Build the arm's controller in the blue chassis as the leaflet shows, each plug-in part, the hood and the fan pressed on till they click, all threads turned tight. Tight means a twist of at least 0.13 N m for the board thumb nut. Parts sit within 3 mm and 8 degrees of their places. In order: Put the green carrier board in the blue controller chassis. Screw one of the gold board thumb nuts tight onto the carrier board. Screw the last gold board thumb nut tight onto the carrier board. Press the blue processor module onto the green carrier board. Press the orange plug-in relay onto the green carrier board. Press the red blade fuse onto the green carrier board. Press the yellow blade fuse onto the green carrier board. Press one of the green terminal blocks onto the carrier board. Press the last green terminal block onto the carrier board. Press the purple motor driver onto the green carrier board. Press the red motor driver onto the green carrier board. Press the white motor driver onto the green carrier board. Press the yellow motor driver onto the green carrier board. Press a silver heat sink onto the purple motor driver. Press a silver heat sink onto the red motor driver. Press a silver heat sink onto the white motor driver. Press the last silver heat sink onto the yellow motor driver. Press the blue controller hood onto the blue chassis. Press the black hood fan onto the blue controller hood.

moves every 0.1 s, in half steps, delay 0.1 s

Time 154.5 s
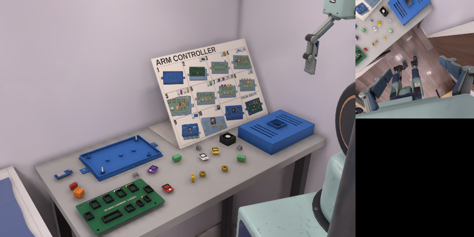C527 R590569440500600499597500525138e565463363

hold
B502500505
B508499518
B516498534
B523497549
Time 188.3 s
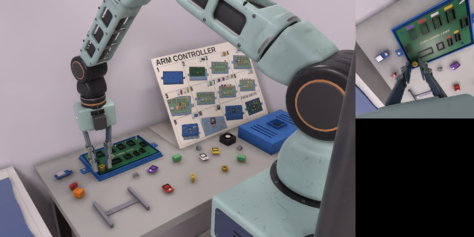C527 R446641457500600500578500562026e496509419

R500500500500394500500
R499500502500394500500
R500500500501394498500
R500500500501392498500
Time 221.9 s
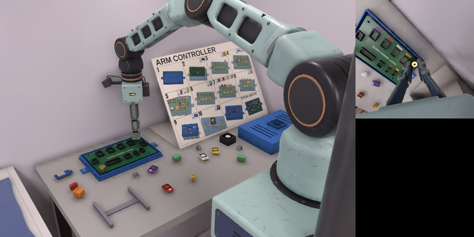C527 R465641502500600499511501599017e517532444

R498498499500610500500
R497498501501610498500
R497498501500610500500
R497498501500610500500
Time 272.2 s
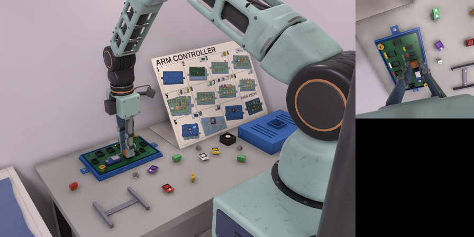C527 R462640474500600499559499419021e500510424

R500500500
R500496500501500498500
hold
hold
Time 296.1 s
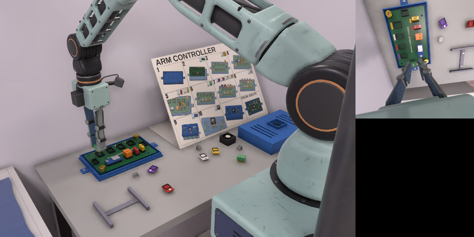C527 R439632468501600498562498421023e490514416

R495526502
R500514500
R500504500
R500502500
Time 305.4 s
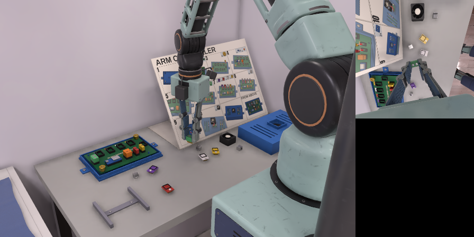C527 R503631481501600499577498436023e522496428

R382498541500528500500
R397502538500526500500
R409506535501522503500
R440520525502514501500
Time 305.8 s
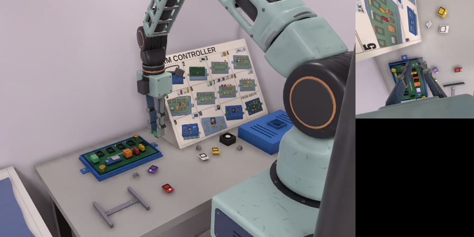C527 R479631489502600498562497422023e509509430

R470532513502506501500
R489528504
R497514501
hold
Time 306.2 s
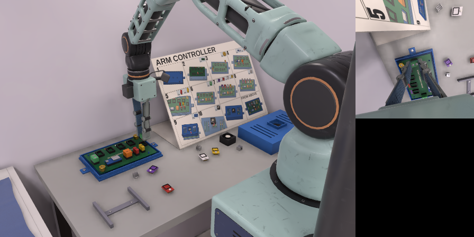C527 R472637492501600498558498419023e506515431

R502502501
hold
hold
hold
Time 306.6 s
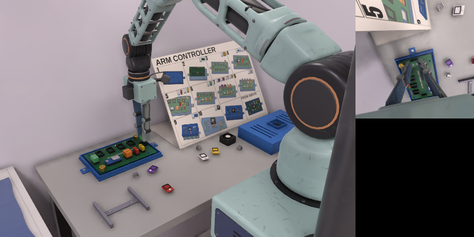C527 R472637492501600499558498419023e506515431

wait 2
R498504499
R495506497
R496506498
R498504499
R500506500
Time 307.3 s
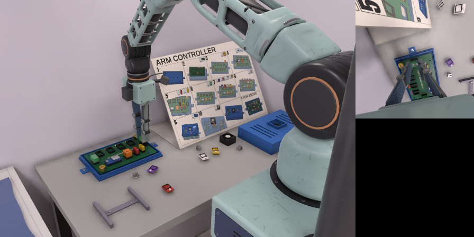C527 R472638492501600499558498419023e506515431

R500508500
R500510500
R500512500
R500508500502500501500
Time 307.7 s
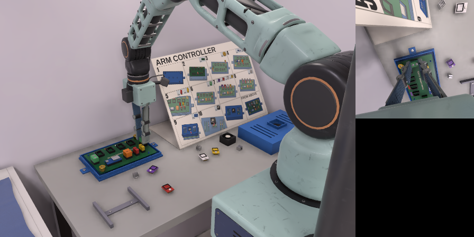C527 R472640492501600499558498419023e505517432

hold
R500504500
hold
hold
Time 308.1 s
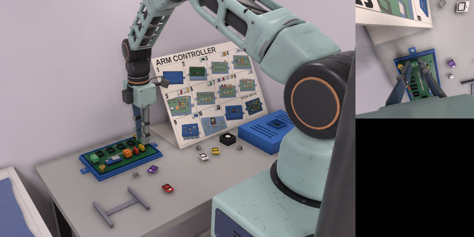C527 R472640492501600499558499419023e505516431

R500512500
R500520500
R500526500
R500530500
hold
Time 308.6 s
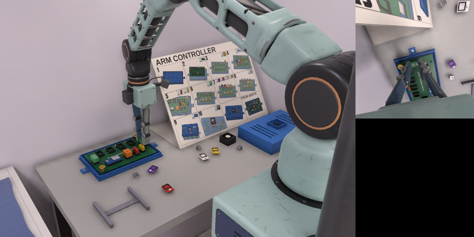C527 R472640492501600500558499419023e505517432

R500532500
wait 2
R500518500
R500506500
R500500500
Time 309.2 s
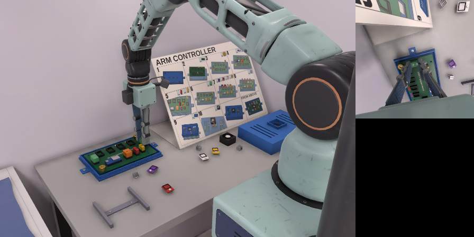C527 R472640492501600500558499419023e505517431

R500496500
hold
hold
R500496500500500500510
hold
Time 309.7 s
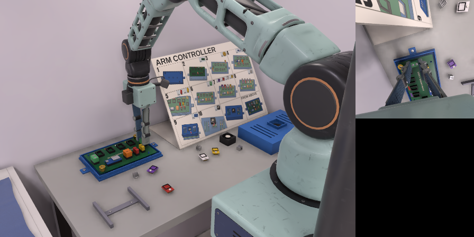C527 R472640492501600500558499419023e505516431

hold
hold
hold
hold
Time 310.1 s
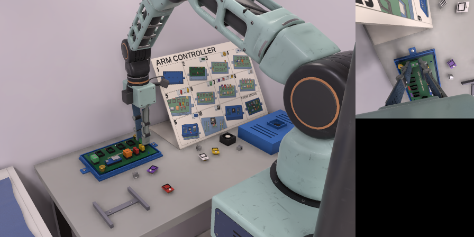C527 R472640492501600500558499419033e505516431

hold
hold
hold
R501480498500502500500
R502462490500510500510
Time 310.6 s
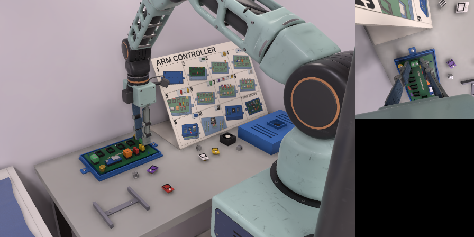C527 R472640492501600499558499419033e505515431

R509462467500534500500
R515478443499558502500
R516490431499572502500e495448458
R522496424500578500500
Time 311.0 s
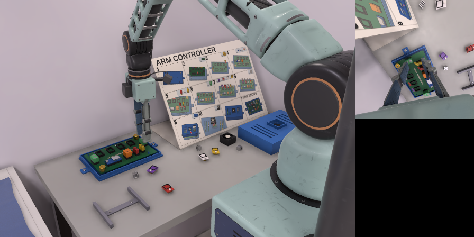C527 R474633483500600500530500405043e505504423

R522500424500580500500
R520502423500580500500
R518506431498570499500
R516512441498560499500
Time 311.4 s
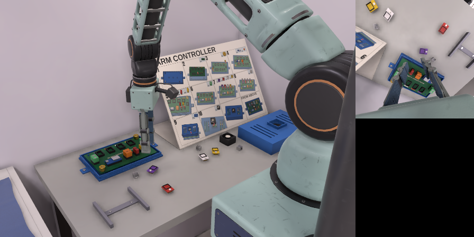C527 R479633467500600500471500404043e501496412

R509526467500536500500
R505536485500516500500
R500530496
R500514500
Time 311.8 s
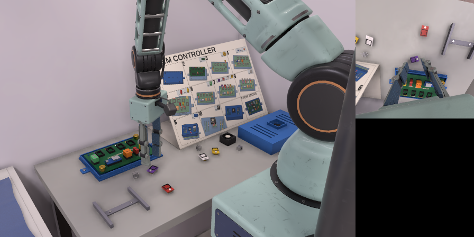C527 R481639460500600500450500414043e499498411

R500504500
R500502500
hold
hold
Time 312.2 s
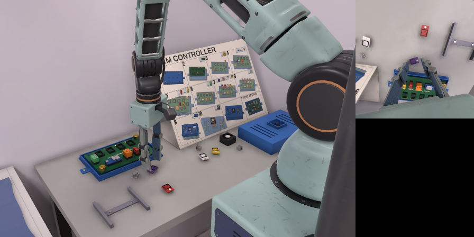C527 R481640460500600500450500413043e499498411

R502514501
R504528502
R502530501
R499520502
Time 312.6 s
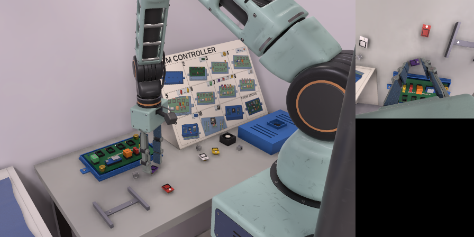C527 R481644460500600500450500413043e498501414

R500512500
hold
hold
R500498500500500500460
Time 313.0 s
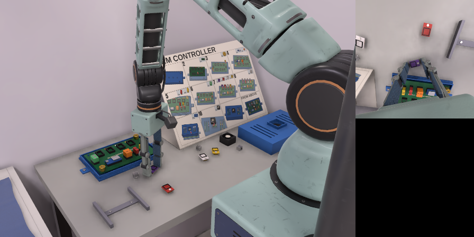C527 R481646460500600500450500413043e497502414

R500500500500500500460
R500500500500500500460
R501500498500500500466
hold
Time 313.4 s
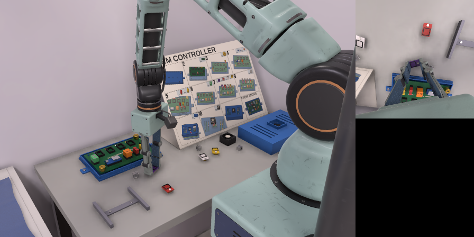C527 R481646460500600500450500413029e497502414

R500500500
hold
hold
R500474500
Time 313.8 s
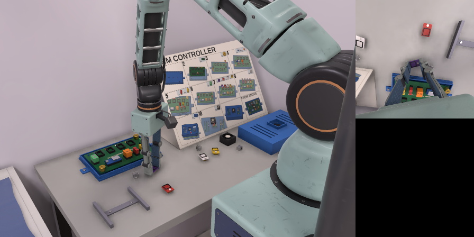C527 R481646460500600500450500413028e497502414

R495450502500498500500
R475436511498480499500
R450440523498460499500
R420464536498438499500
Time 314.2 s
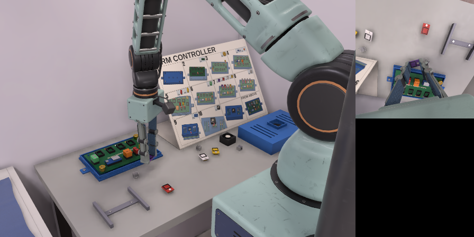C527 R476633463500600500464500407028e499497410

R399488544500420500500
R390502548500412500500
R388502548502412501500
R400502544501422503500
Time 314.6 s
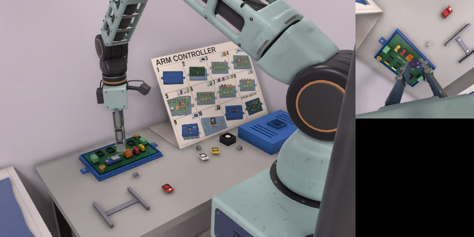C527 R452632473501600499527498404028e494510416

R417508537501434503500
R447524524501456503500
R473536512501480503500
R491528505501494503500
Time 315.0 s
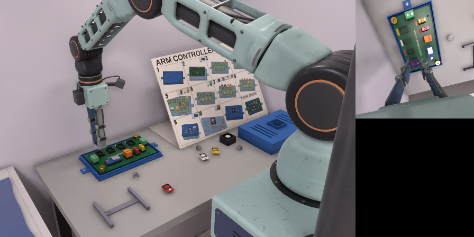C527 R440637478501600498558498418028e491524422

R499514502
hold
R500502500
hold
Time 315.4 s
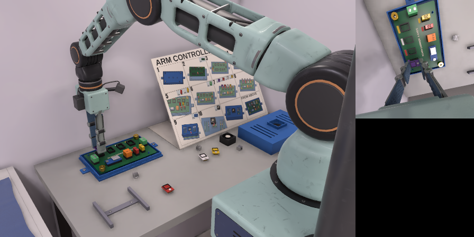C527 R440638478500600499558499419028e491525422

R500502500
hold
hold
hold
R501504498
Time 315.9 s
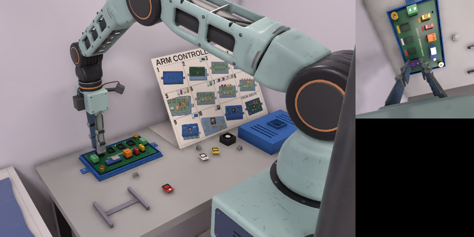C527 R440639478500600499558499419028e490525422

R501508498500502500500
R501510498
R500510500
R500510500
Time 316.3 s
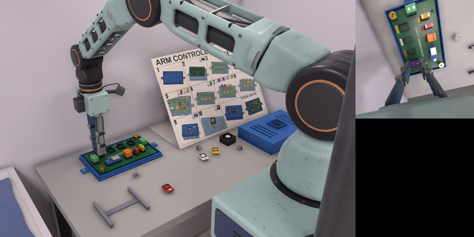C527 R440641478500600499558499418028e490526422

R500512500
hold
hold
hold
R500512500
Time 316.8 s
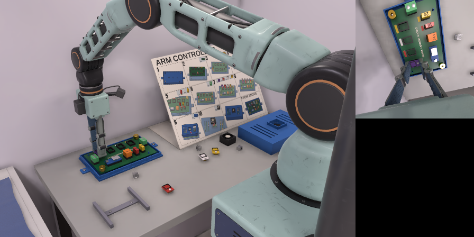C527 R440642478500600499558499418028e490526422

R500520500
R500526500
R500532500
hold
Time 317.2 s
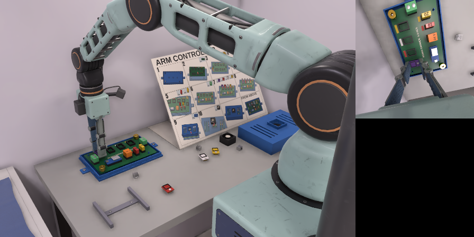C527 R440642478500600499558500418028e490527422

hold
R501518498
R501506498
R501500498
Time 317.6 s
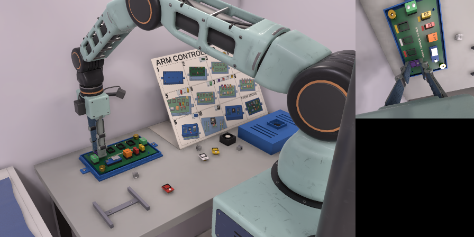C527 R440642478500600499558500418028e490526422

R500498500
R500496500
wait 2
R500496500500500500510
hold
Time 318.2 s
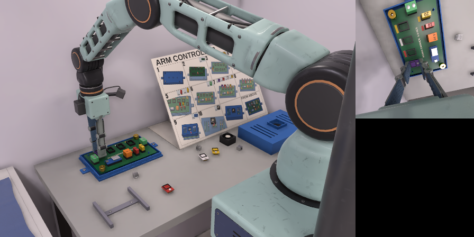C527 R440642478500600499558499418029e490526422

hold
R501502498
hold
hold
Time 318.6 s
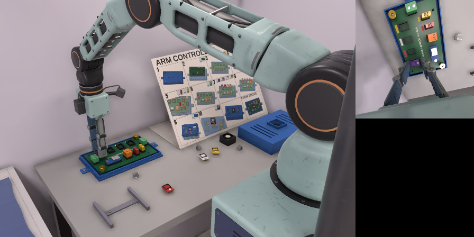C527 R440642478500600499558499418039e490526422

hold
R503476499
R510454493500500500504
R538454471e525424485
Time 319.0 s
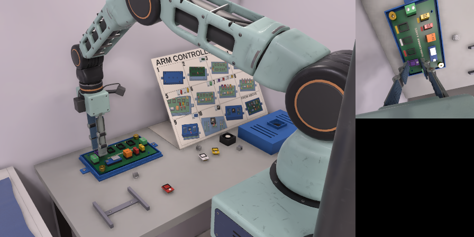C527 R441636477500600499558500418040e491521421

R572472445
R591486432
R597496423
R598502422
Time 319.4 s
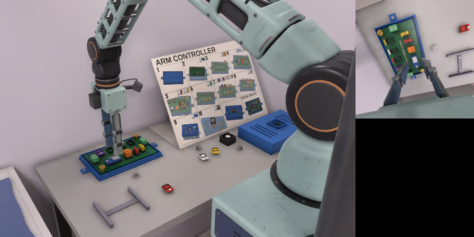C527 R459633464499600500558501418043e499501415

R599502422
R599502424499502497500
R598502426
R592504430
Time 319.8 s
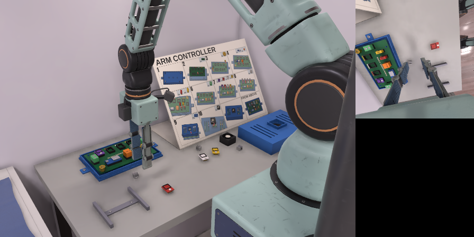C527 R480633447499600501557501418043e508488409

R579510439
R551526460
R521538483
R506532496
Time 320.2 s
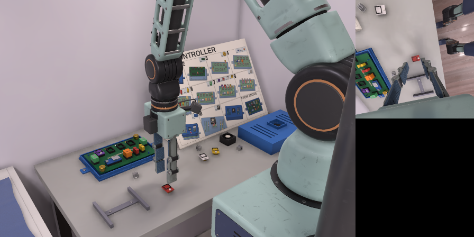C527 R492638438500600500557500418043e511486410

R500516500
hold
R500502500
R500502500
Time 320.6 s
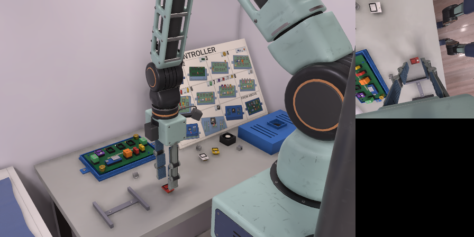C527 R492640438500600500557500418043e510488411

hold
hold
hold
R502514501
R504526502
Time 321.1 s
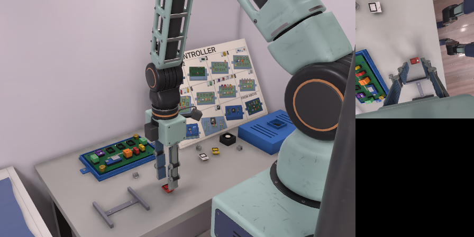C527 R492641438500600500557500418043e510489412

R502528501
R500520500
R501512498
R500504500
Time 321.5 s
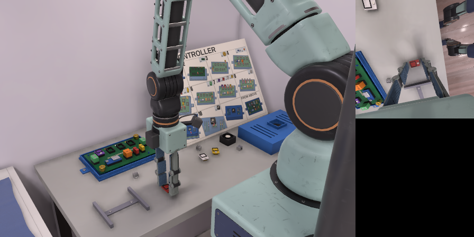C527 R493646438500600500557500418043e508492414

hold
R500500500502500501460
R500500500500500500460
R500500500500500500460
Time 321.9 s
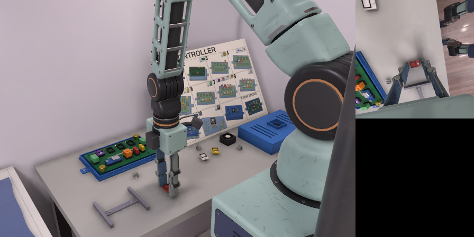C527 R493646438500600500557500418030e508492414

hold
hold
hold
hold
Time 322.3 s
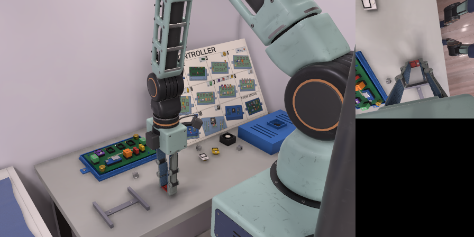C527 R493646438500600500557500418028e508492414

hold
R500478500
R499456502
R488438512
R471436529e516468474
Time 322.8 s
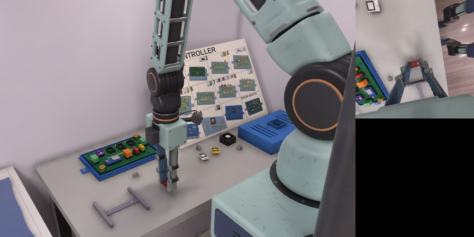C527 R492639438500600500557500418028e511486410

R447458553
R429484573
R419500581498498499500
R421502580
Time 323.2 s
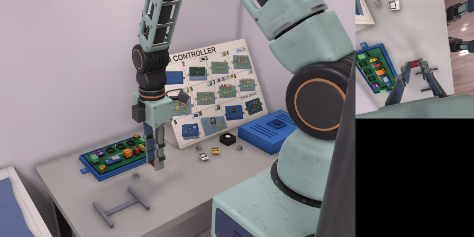C527 R480632451501600499557499418028e507490412

R420500582
R419500580
R419500580
R422500579502498501500
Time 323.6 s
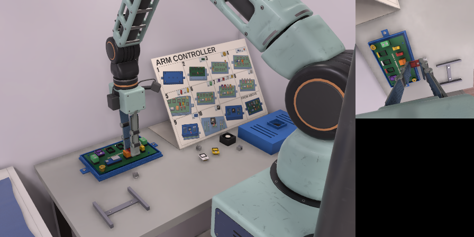C527 R462632468501600499557498418028e499504418

R431504569
R443510557
R465524537
R485532517
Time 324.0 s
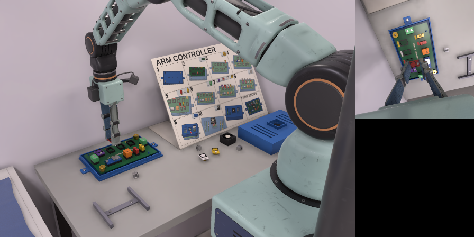C527 R448634482501600499558498419028e494520424

R496526505
R499514502
hold
R500502500
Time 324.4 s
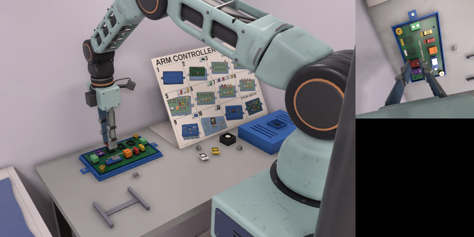C527 R447638483501600499558499419028e494523425

hold
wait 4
R500504500
R500508500
R500510500
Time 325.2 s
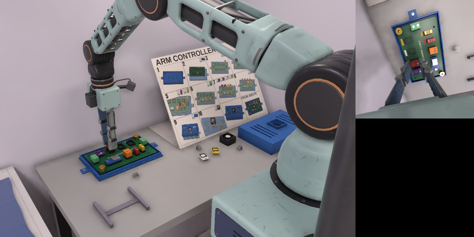C527 R447639483501600499558499419028e494523425

R500510500
R500512500
R500512500
R500508500
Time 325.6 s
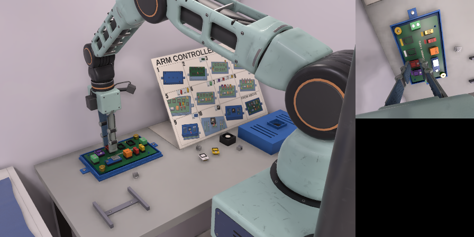C527 R447641483501600499558499419028e493525425

hold
hold
R500510500
R500518500
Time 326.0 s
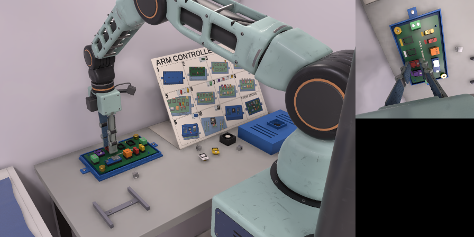C527 R447642483500600499558499419028e493525425

R500526500
R500530500
R500532500
hold
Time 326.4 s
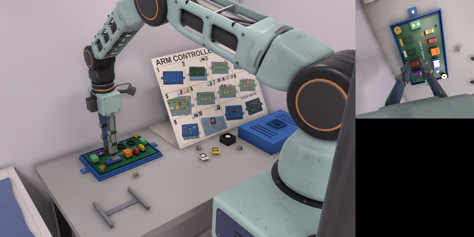C527 R447642483500600500558500419028e493526426

hold
R500516500
R500506500
R500500500
